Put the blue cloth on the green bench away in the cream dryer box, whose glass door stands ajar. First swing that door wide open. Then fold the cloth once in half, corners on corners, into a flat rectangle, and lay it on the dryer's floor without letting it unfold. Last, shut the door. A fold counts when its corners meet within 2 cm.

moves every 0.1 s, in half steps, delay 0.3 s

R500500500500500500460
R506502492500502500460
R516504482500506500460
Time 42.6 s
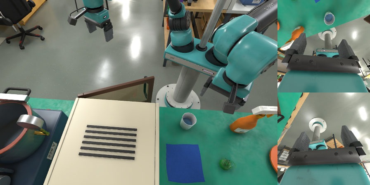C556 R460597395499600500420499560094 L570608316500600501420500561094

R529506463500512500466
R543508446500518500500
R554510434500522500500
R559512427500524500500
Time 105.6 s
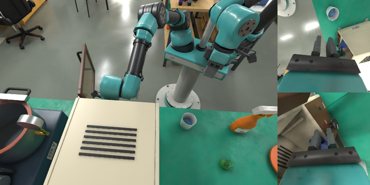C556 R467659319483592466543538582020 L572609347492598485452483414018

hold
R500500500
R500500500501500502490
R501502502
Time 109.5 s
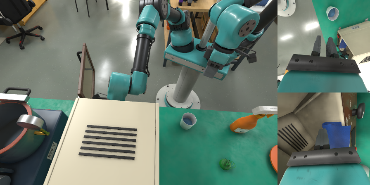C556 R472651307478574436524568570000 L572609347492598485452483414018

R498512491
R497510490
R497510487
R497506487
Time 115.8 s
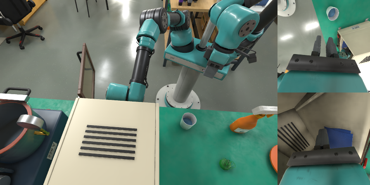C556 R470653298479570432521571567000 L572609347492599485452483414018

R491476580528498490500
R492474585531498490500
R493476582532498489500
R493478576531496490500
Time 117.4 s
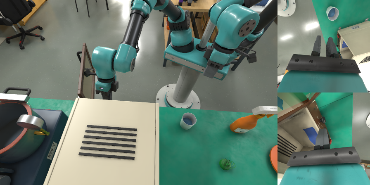C556 R467641335490594467527534590000 L572609347492598485452483414018

R528528422471504509500
R523528431475500508500
R518528443480498507500
R511528457488498505500
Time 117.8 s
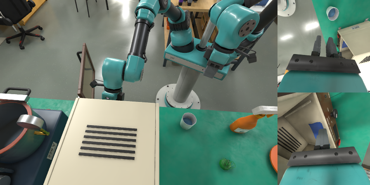C556 R473646319484585450526552581000 L572609347492598485452483414018

R507528465493496504500
R504526476
R501520486497498500500
R501518492
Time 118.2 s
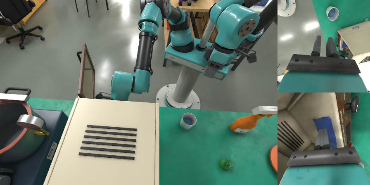C556 R477652308482578440523563575000 L572609347492598485452483414018

R500514497
R500510500
R499506498
R498506491500500500500
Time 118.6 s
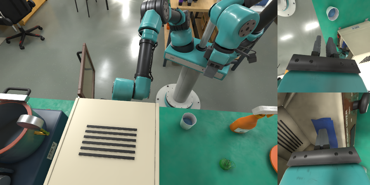C556 R477656305482577439522564574000 L572609347492598485452483414018

R499506483
R499506480
R497506481
hold
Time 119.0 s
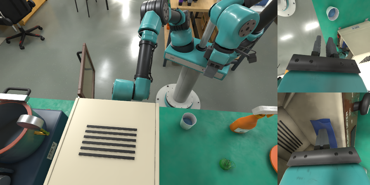C556 R477656304482576438521564573000 L572609347492598485452483414018

R500504497
R500492503
R501476510502500499500
R497462534506500498500
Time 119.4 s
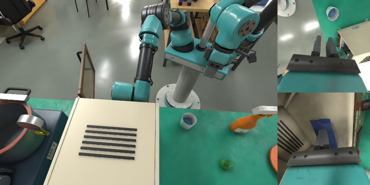C556 R477656301482576438521564573000 L572609348492598485452483414018

R497458559513500497500
R493452576520496496500
R492450585526492494500
R490446591528488493500
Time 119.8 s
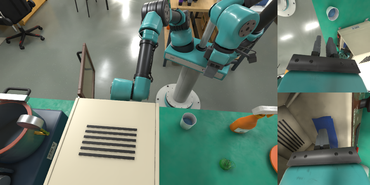C556 R476651306483579441522562576000 L572609347492598485452483414018

R490444591530482493500
R490442591533480493500
R489438593533480493500
R485432588530480496500
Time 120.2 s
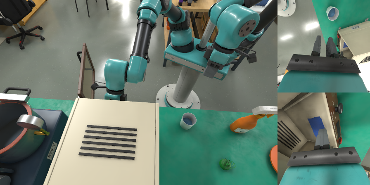C556 R474640325489589455518546587000 L572609347491598485452483414018

R483426582529480497500
R479424575527480498500
R475420573526480499500
R475420567523482499500
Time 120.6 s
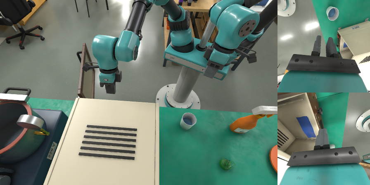C556 R471625345498597476506524597000 L572609347491598485452483414018

R476424562521484501500
R482444547516488500500
R489462530510492499500
R494482515507496499500
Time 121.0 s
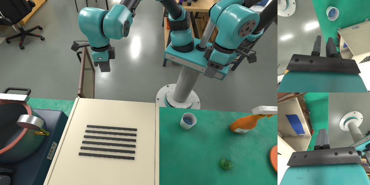C556 R466608360500600493492507599000 L572609347491598485452483414018

R498494504503498500500
hold
hold
R484500508
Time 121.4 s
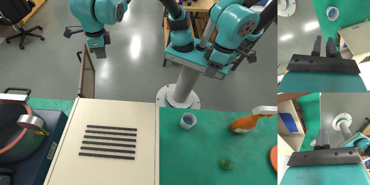C556 R464601366500600500487500599000 L572609347492598485452483414018

R463500518500500503500
R436502530497500505500
R420504538494500505500
R408504546494500505500
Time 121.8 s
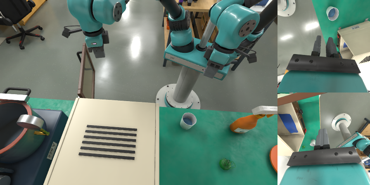C556 R460601368499600500487500599000 L572609347492598485452483414018

R408504546495500507500
R408512546497500505500
R421524540
R451546525503500497500
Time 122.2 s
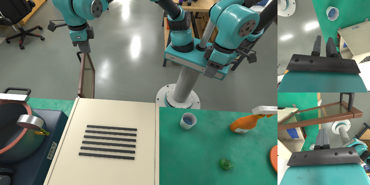C556 R441602377495600495486504599000 L572609347491598485452483414018

R485562513506500495500
R519564507508502494500
R546546508505504493500
R576524507503504495500
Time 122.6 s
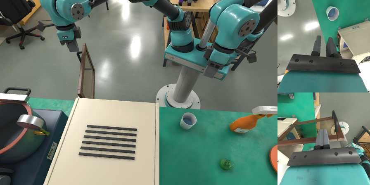C556 R429612382497600497486502599000 L572609347491598485452483414018

R598508505502504499500
R608498498500504500500
R604498491502506499500
R603498480502506499500
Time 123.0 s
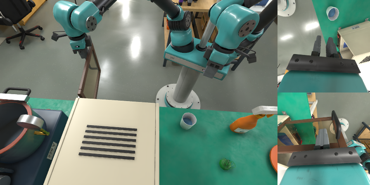C556 R445618384500600500489500599000 L572609347492599485452483414018

R602498470500506500500
R598500458499506498500
R594500448499506498500
R588500440500506500500
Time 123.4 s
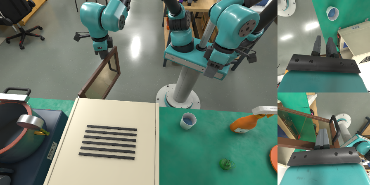C556 R468618380499600500494500600000 L572609347492599485452483414018

R580500433502506499500
R574500423502506499500
R566500417500506500500
R558500413499506498500
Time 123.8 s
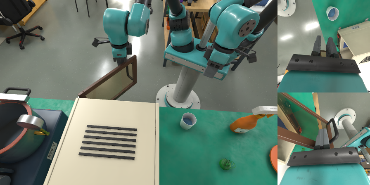C556 R487618367500600500498500600000 L572609347492598485452483414018

R546502412499506498500
R534502422500504500500
R526502429500502500500
R515500440498504501500
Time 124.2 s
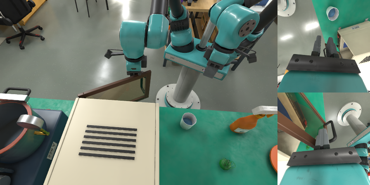C556 R500618349500600500503500600000 L572609348492598485452483414018

R511502447
R508500457500502500500
R505502465
R503500469
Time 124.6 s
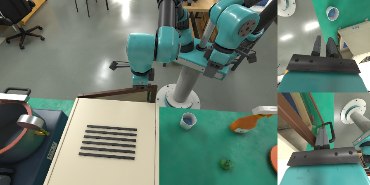C556 R504618335500600500506500600000 L572609347492598485452483414018

R502500475500502500500
R502500477
R503498487
R503486513
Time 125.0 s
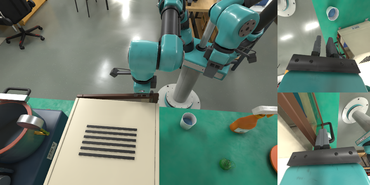C556 R506618328500600500507500600000 L572609347492598485452483414018

R502470540
R503448560
R506432570
R508426572
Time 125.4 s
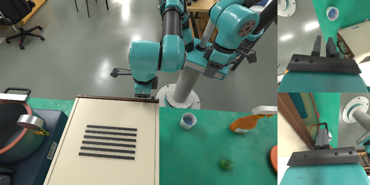C556 R506615330500600500507500600000 L572609347492598485452483414018

R507436565
R505448550
R501466533
R500484516
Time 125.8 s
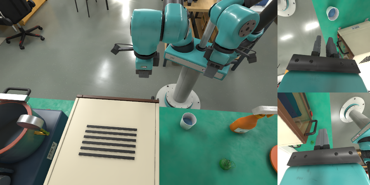C556 R507600345500600500507500600000 L572609347491599485452483414018

hold
hold
hold
R500500500500500500540
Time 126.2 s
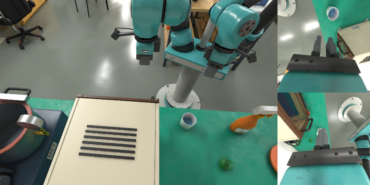C556 R507595350500600500507500600000 L572609347492598485452483414018

R500500500500500500540
R500500500500500500540
R500500500500500500537
hold
hold
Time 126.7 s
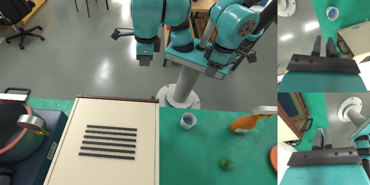C556 R507595350500600500507500600015 L572609347492598485452483414018

hold
hold
hold
hold
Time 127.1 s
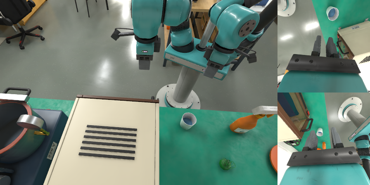C556 R507595350500600500507500600047 L572609347492598485452483414018

hold
hold
hold
hold
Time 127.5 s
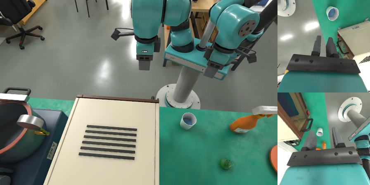C556 R507595350500600500507500600047 L572609347492598485452483414018

hold
hold
hold
hold
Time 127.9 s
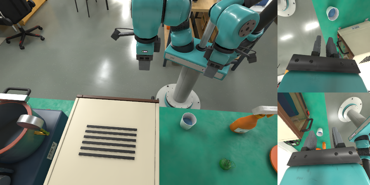C556 R507595350500600500507500600047 L572609347492598485452483414018

done
